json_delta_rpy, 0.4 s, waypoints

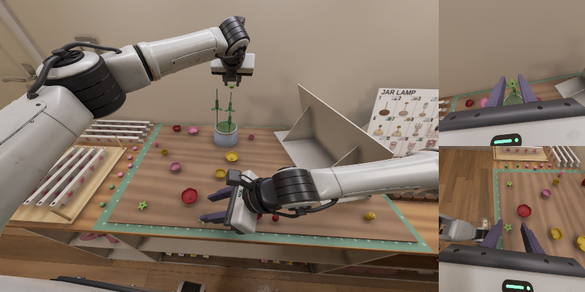R 327 69 93, 10 64 -76, 99 -15 0, 52. L 756 51 297, 76 3 -65, 4 -100 0, 35. Base. Camera 151 12 520, 71 11 -69, 15 -99 0

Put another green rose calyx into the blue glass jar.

{"right": {"position": {"x": -7.4, "y": 10.2, "z": -21.1}, "rotation": {"roll": 0.1, "pitch": 0.2, "yaw": 1.3}}, "left": {"position": {"x": 18.6, "y": 2.6, "z": -18.6}, "rotation": {"roll": 0.2, "pitch": -1.0, "yaw": 0.9}, "grip": 0.23}, "base": {"forward": -0.1, "left": 0.0, "turn_left": 0.0}}
